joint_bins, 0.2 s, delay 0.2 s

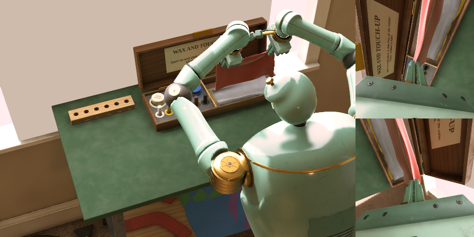R joints 116 30 -64 96 127 -136 22, 625 -148 994, 41 1 -91, 91 0 41, 2. L joints 120 13 -69 86 124 -134 27, 627 42 993, 41 1 -91, -91 1 -41, 2. Torso joints 129. Base. Camera -755 707 2272, 66 -23 -72, -34 -94 -2

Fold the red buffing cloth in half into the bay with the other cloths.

118 120 138 114 115 125 118 0 122 122 133 113 114 132 113 0 129 128 128 128
